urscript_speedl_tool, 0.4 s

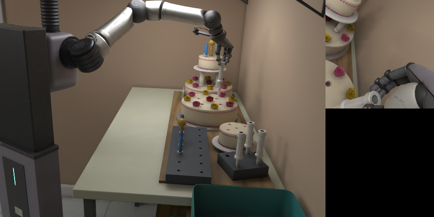R 258 267 1405, 0 100 -1, 77 1 64, 17, tips 12 24 104, 20 53 105, 5 53 105, -8 36 47. Base. Camera 547, 1 32 95, 100 -3 0

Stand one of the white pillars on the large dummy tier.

speedl(in_tool([0.082, 0.086, 0.054, -0.01, 0.00, -0.10]), a=5)
rq_move(249)
set_thumb([0.000, 0.000, 0.000])
set_index([0.000, 0.000, 0.000])
set_middle([0.000, 0.000, 0.000])
set_ring([0.000, 0.000, 0.000])
set_base([0.000, 0.000, 0.000])
